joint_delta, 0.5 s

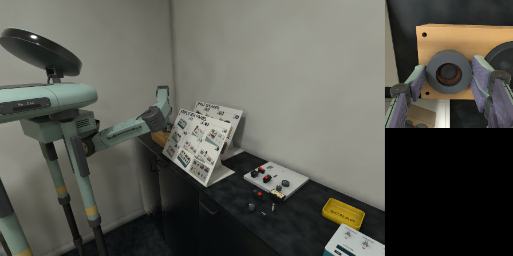R joints 67 108 -74 100 -69 102 -121, 687 -112 120, 0 0 -100, 36 93 0, 56. Torso joints 600. Base. Camera -205 -878 509, 80 50 -32, 52 -85 -2

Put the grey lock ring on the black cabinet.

R475524506484520506555491 B500500500
